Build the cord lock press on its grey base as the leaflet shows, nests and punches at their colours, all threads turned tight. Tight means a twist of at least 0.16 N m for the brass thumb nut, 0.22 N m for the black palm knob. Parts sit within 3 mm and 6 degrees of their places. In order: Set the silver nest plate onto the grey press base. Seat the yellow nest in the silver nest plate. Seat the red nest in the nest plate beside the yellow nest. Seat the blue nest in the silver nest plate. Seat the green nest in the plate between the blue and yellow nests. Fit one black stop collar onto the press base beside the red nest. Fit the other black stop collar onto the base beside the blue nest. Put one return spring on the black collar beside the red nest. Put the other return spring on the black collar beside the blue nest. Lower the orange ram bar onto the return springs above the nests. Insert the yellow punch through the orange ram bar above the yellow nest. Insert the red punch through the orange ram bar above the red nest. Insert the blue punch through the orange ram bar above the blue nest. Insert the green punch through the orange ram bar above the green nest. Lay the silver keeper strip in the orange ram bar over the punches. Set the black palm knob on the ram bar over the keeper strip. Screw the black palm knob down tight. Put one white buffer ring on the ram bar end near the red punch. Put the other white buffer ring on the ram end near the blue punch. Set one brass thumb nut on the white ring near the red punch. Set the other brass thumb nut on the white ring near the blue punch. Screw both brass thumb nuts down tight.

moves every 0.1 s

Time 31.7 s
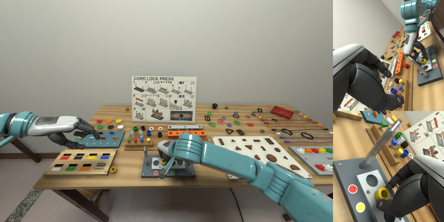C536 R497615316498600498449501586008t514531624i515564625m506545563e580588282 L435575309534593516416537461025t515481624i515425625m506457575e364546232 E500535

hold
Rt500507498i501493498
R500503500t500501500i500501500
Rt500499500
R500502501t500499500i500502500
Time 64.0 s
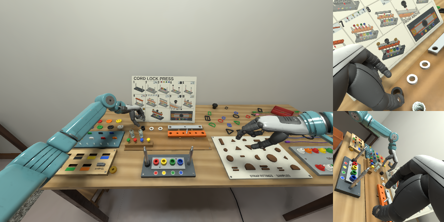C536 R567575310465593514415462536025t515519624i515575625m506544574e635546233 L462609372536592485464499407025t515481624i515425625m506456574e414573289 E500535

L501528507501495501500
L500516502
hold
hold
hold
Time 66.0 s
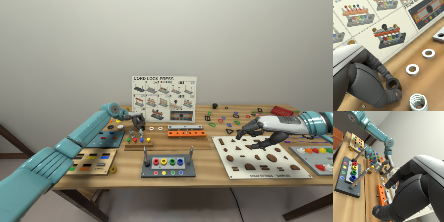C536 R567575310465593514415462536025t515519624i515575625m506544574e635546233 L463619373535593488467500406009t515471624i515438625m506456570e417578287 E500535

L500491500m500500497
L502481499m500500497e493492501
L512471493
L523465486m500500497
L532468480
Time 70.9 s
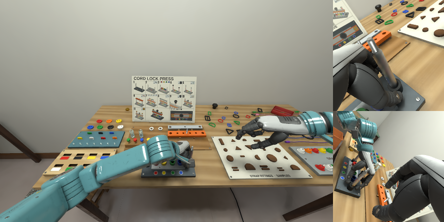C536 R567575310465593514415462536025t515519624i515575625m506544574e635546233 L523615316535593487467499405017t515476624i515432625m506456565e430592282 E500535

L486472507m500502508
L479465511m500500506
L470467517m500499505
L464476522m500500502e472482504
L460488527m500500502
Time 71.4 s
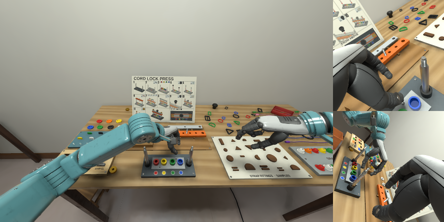C536 R567575310465593514415462536025t515519624i515575625m506544574e635546233 L509600325535593487467499405020t515478624i515429625m506457573e421584285 E500535

L459496529
L459504530
L460507530
L460509530501500499500
L460509530
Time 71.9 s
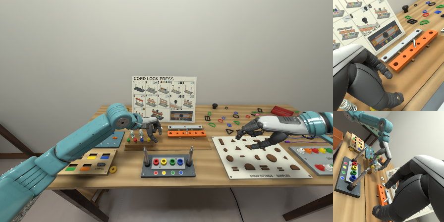C536 R567575310465593514415462536025t515519624i515575625m506544574e635546233 L487603341536592487467500406020t515478624i515429625m506457574e407580281 E500535

L459509530500500500500
L460509530
L460509530
L462508528
L470506522
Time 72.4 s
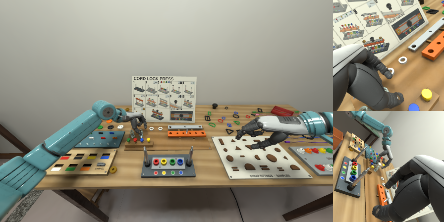C536 R567575310465593514415462536025t515519624i515575625m506544574e635546233 L466607356536592487467499406020t515478624i515429625m506457574e402578280 E500535

L480504515501500500500
L490502507
L497501502
hold
hold
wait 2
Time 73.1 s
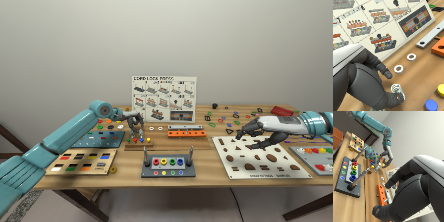C536 R567575310465593514415462536025t515519624i515575625m506544574e635546233 L462608359536592487467500406020t515478624i515429625m506457574e402577280 E500535

L501504500t500495500i500505500
L501509501
L501511500499500500500t500495500i500505500
L500509500t500496500i500505500
L500505500t500496500i500505500
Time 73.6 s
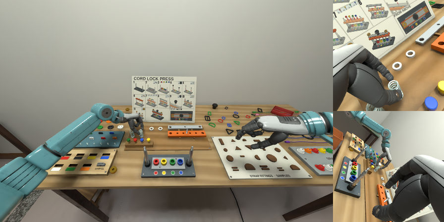C536 R567575310465593514415462536025t515519624i515575625m506544574e635546233 L463612359536592487467499406010t516472624i516436625m507457574e402579280 E500535

Lt500496500i500505500
Lt499499500i500505500
Lt500497499i501504499
Lt500492497i501507497m500500498
Lt501487496i501510496m500500497
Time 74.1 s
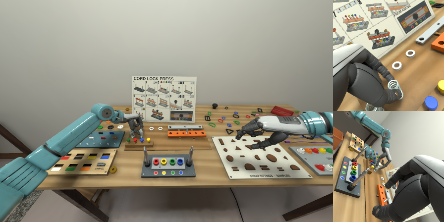C536 R567575310465593514415462536025t515519624i515575625m506544574e635546233 L463612359536592487467499406008t515470624i516439625m507457573e403579280 E500535

Lt501488497m500500497
Lm500500497
Li502511497m500500497
Lm500500497
hold
L500495500m500500497
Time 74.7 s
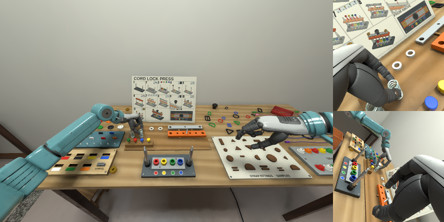C536 R567575310465593514415462536025t515519624i515575625m506544574e635546233 L463612359536592487467499406007t515469624i516439625m507456568e403579280 E500535

L500490500
L500483500e496490503
L501478498500502500500m500500497
L507468492500505500500
L515461484500508500500
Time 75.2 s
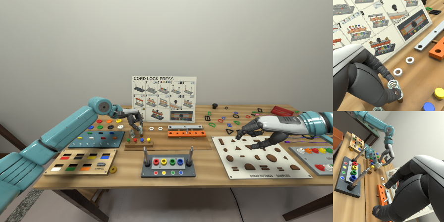C536 R567575310465593514415462536025t515519624i515575625m506544574e635546233 L464602357536592486464499407007t515469624i516439625m507456564e401574281 E500535

L522463475500509500500m500499499
L526469468500508500500
L525473462500508500500
L522474459500508500500
L515476457500508500500
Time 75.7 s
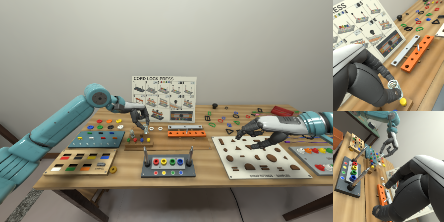C536 R567575310465593514415462536025t515519624i515575625m506544574e635546233 L476585340533593481450500413007t515469624i516439625m507455563e400570282 E500535

L509476455499508499500
L503479454499508499500
L500484456499508500500
L499494468499507500500
L500503482499506500500
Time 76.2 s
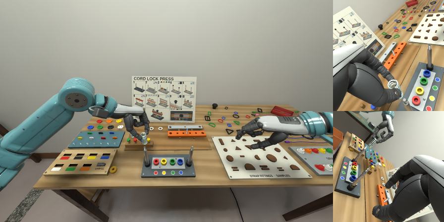C536 R567575310465593514415462536025t515519624i515575625m506544574e635547233 L478576318530593477439500421007t515469624i516439625m507455563e394569279 E500535

L500505493e495500497
hold
hold
hold
L500502501499500500500t502489497
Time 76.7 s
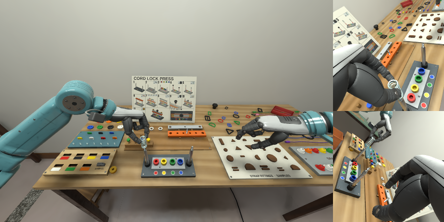C536 R567575310465593514415462536025t515519624i515575625m506544574e635546233 L478577316529592476437500422007t515469624i516439625m507455563e393568278 E500535

L500504502497500500500
L500508502
L500512501
L500516500
L500520500
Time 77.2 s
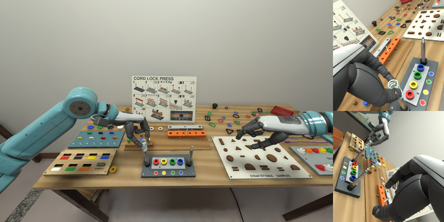C536 R567575310465593514415462536025t515519624i515575625m506544574e635546233 L478583316529592473437498423007t516469624i516439625m507455563e393571277 E500535

L500527500
L500534500
L500538500
L500537500
L500530500
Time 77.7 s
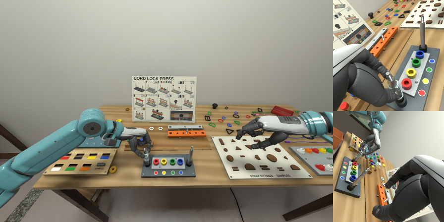C536 R567575310465593514415462536025t515519624i515575625m506544574e635546233 L478601316529592473437497423008t516470624i516439625m507455563e392578271 E500535

L500520500
L500510500
hold
L500501500500500501500
hold
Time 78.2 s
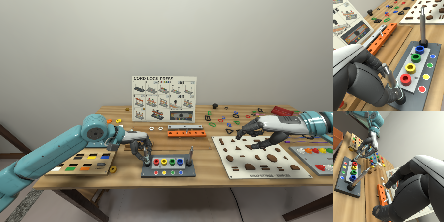C536 R567575310465593514415462536025t515519624i515575625m506544574e635546233 L478605316529592474437498422008t516470624i516439625m507455563e392580270 E500535

hold
Lt501492498i501507498
L500502499t500497499i500503499
L500501499t500501500i500499500
Lt500501500i500499500
L500500500t500502500i500498500
L499497500t500502500i500498500
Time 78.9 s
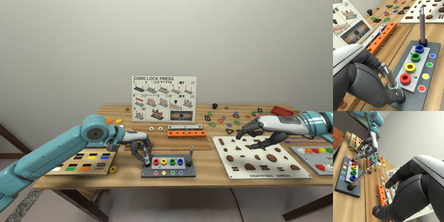C536 R567575310465593514415462536025t515519624i515575625m506544574e635546233 L478605316529592473437497422011t516472624i516437625m507455563e392580270 E500535

L497489502t500506500i500493500m500500502
L493480507500499500500i500493500m500501506
L485477519501494500500t499504500
L477480529501489500500i499497500m499500506
L472492539501488500500m499500506
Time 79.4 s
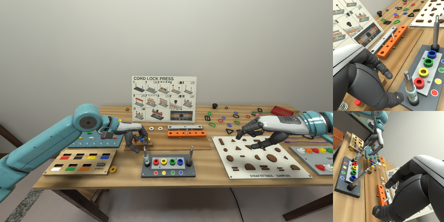C536 R567575310465593514415462536025t515519624i515575625m506544574e635546233 L472596323531592477443498418020t516477624i516429625m507456569e390576271 E500535

L471505544501490500500
L471514546501491500500m500500502
L472518546501491500500m500500501
L472520545501490500500m500500501
L473520543501490500500
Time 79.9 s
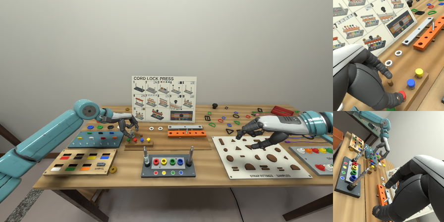C536 R567575310465593514415462536025t515519624i515575625m506544574e635546233 L457603347535592483459499409020t515478624i515428625m506457573e393576274 E500535

L478516535501492500500
L485511524501494501500
L493506513
hold
hold
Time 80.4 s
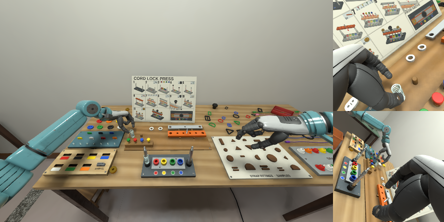C536 R567575310465593514415462536025t515519624i515575625m506544574e635546233 L450608359536592487467499406020t515478624i515428625m506457574e396576277 E500535

hold
L500504499t500495500i500505500
L501509499501500500500
L501510500i500505500
L501508500t500496500i500505500
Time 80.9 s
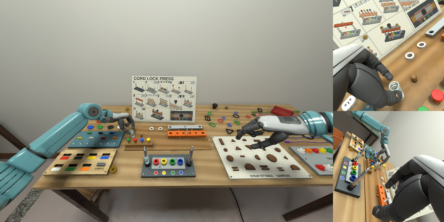C536 R567575310465593514415462536025t515519624i515575625m506544574e635546233 L450611358536593488467500406014t515473624i515433625m506457574e396577276 E500535

L500505500t500496500i500505500
L500503500i500505500
Lt499496500i500506500
Lt500499500i500502500
Lt500495498i501506498m500500499
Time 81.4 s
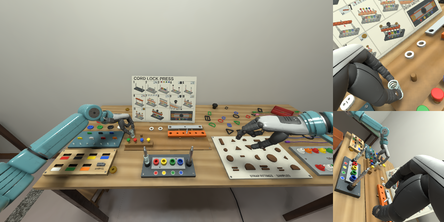C536 R567575310465593514415462536025t515519624i515575625m506544574e635546233 L450612358536593488467500406009t515471625i515438626m506457574e397578276 E500535

Lt501490497i502510496m500500497
Lt501488496i502511496
Lt501488497m500500497
Lt501488497m500500497
Lm500500497
L500499500m500500497
